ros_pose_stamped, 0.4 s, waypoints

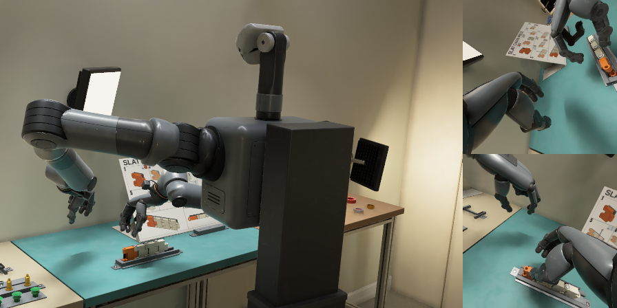R 468 178 951, -4 33 -94, 99 16 1, 34, tips 17 22 123, 26 72 124, 6 72 125, -13 40 67. L 562 308 986, 34 6 -94, -60 79 -17, 45, tips 17 -16 124, 26 -77 125, 6 -78 125, -13 -41 66. Camera -1004 782 1504, 82 -53 -19, -53 -84 6
right_pose: {position: {x: 0.4681, y: 0.1779, z: 0.9514}, orientation: {x: -0.639, y: -0.751, z: -0.115, w: 0.125}}
right_gripper: {position: 0.0339}
right_thumb: {thumb_x: 0.0167, thumb_y: 0.0218, thumb_z: 0.1235}
right_index: {index_x: 0.0258, index_y: 0.0722, index_z: 0.1244}
right_middle: {middle_x: 0.0056, middle_y: 0.0721, middle_z: 0.1246}
right_ring: {ring_x: -0.0131, ring_y: 0.0403, ring_z: 0.0667}
left_pose: {position: {x: 0.5617, y: 0.3079, z: 0.9855}, orientation: {x: -0.326, y: 0.929, z: -0.029, w: 0.173}}
left_gripper: {position: 0.0445}
left_thumb: {thumb_x: 0.0168, thumb_y: -0.0164, thumb_z: 0.1237}
left_index: {index_x: 0.0263, index_y: -0.0771, index_z: 0.1249}
left_middle: {middle_x: 0.0056, middle_y: -0.0777, middle_z: 0.1246}
left_ring: {ring_x: -0.0131, ring_y: -0.0405, ring_z: 0.0665}

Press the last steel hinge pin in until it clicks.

right_pose: {position: {x: 0.4669, y: 0.1800, z: 0.9117}, orientation: {x: -0.636, y: -0.753, z: -0.112, w: 0.125}}
right_gripper: {position: 0.0338}
right_thumb: {thumb_x: 0.0167, thumb_y: 0.0210, thumb_z: 0.1237}
right_index: {index_x: 0.0264, index_y: 0.0726, index_z: 0.1244}
right_middle: {middle_x: 0.0056, middle_y: 0.0725, middle_z: 0.1244}
right_ring: {ring_x: -0.0131, ring_y: 0.0402, ring_z: 0.0666}
left_pose: {position: {x: 0.5623, y: 0.3074, z: 0.9851}, orientation: {x: -0.326, y: 0.929, z: -0.029, w: 0.173}}
left_index: {index_x: 0.0268, index_y: -0.0771, index_z: 0.1249}
left_middle: {middle_x: 0.0056, middle_y: -0.0780, middle_z: 0.1246}
left_ring: {ring_x: -0.0133, ring_y: -0.0407, ring_z: 0.0662}
